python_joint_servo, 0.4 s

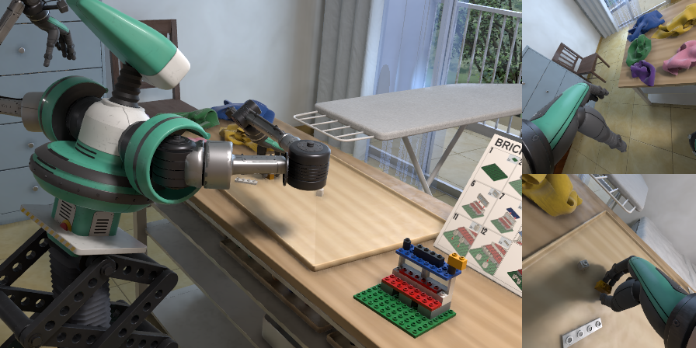R joints 106 42 -86 119 53 -90 85, 543 -79 25, 0 1 -100, 99 -15 0, 21, tips 15 29 125, 23 64 126, 6 65 125, -10 40 66, -21 39 59. L joints 115 132 -32 122 111 -110 21, 196 471 289, -2 0 -100, -90 -43 2, 96, tips 15 12 123, 21 -106 124, 4 -106 125, -13 -107 122, -28 -104 102. Torso joints 112. Base. Camera -658 -1230 719, 66 65 -39, 72 -70 5
right.servo_j([1.844, 0.727, -1.494, 2.076, 0.922, -1.566, 1.478])
right.gripper.move(0.021)
right.move_thumb(0.015, 0.029, 0.125)
right.move_index(0.023, 0.064, 0.126)
right.move_middle(0.006, 0.065, 0.125)
right.move_ring(-0.010, 0.040, 0.066)
right.move_little(-0.021, 0.039, 0.059)
left.servo_j([2.004, 2.301, -0.553, 2.137, 1.936, -1.928, 0.372])
left.gripper.move(0.096)
left.move_thumb(0.015, 0.012, 0.123)
left.move_index(0.021, -0.106, 0.124)
left.move_middle(0.004, -0.106, 0.125)
left.move_ring(-0.013, -0.107, 0.122)
left.move_little(-0.028, -0.104, 0.102)
torso.move(0.112)
base.move(0.000, 0.000, 0.000)

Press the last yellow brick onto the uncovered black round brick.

right.gripper.move(0.009)
right.move_thumb(0.015, 0.034, 0.125)
right.move_index(0.024, 0.059, 0.126)
right.move_middle(0.006, 0.058, 0.125)
right.move_ring(-0.010, 0.040, 0.065)
